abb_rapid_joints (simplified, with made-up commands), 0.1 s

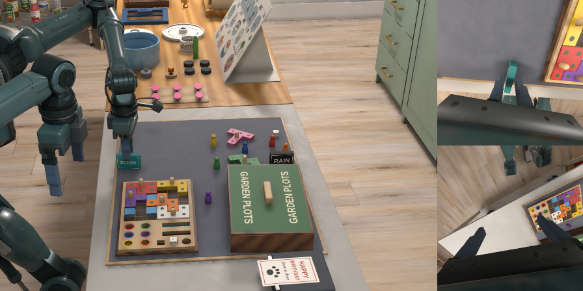R joints 129 50 -101 114 -60 97 -116, 369 -194 283, 0 0 -100, 0 100 0, 110. L joints 109 60 -121 128 -92 73 72, 348 237 58, -1 1 -100, 11 -99 -1, 23. Torso joints 317. Base. Camera 825 -1185 993, -14 84 -53, 99 16 0
T_ROB_R: MoveAbsJ [128.6,49.5,-101.3,113.8,-60.0,97.0,-116.3], v10, fine, tool0;
T_ROB_R: g_MoveTo 110.0;
T_ROB_L: MoveAbsJ [108.6,59.8,-121.4,128.0,-91.6,72.9,71.9], v10, fine, tool0;
T_ROB_L: g_MoveTo 23.2;
Set_torso [317.5];
Set_base [0.0,0.0,0.0];

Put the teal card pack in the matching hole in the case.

T_ROB_L: MoveAbsJ [106.9,59.5,-122.0,127.5,-93.5,71.5,72.4], v100, fine, tool0;
